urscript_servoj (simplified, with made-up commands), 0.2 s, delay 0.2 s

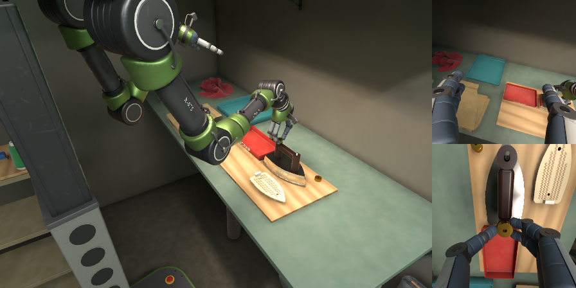R joints -14 21 81 -12 -64 -162, 649 -101 1044, 0 0 -100, -100 4 0, 20, tips 0 -19 145, 12 18 147, -12 17 147. L joints 14 9 143 52 -100 90, 549 223 1359, 82 0 -58, 0 -100 1, 126, tips 0 75 145, 12 -74 147, -12 -74 147. Torso joints 828. Base. Camera -109 -708 1646, 49 68 -55, 79 -61 -4
right: servoj([-0.2422, 0.3645, 1.4186, -0.2019, -1.1157, -2.8317])
right: rq_move(215)
right: set_thumb([0.000, -0.019, 0.145])
right: set_index([0.012, 0.018, 0.147])
right: set_middle([-0.012, 0.017, 0.147])
left: servoj([0.2521, 0.1544, 2.4876, 0.9144, -1.7394, 1.5646])
left: rq_move(0)
left: set_thumb([0.000, 0.075, 0.145])
left: set_index([0.012, -0.074, 0.147])
left: set_middle([-0.012, -0.074, 0.147])
set_torso([0.828])
set_base([0.000, 0.000, 0.0000])

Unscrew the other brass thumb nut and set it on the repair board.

right: servoj([-0.3224, 0.4947, 1.2179, -0.6658, -1.5102, -1.8630])
right: rq_move(203)
right: set_thumb([0.000, -0.022, 0.145])
right: set_index([0.012, 0.021, 0.147])
right: set_middle([-0.012, 0.021, 0.147])
left: servoj([0.2515, 0.1549, 2.4864, 0.9137, -1.7390, 1.5643])
set_base([0.000, 0.000, -0.0003])
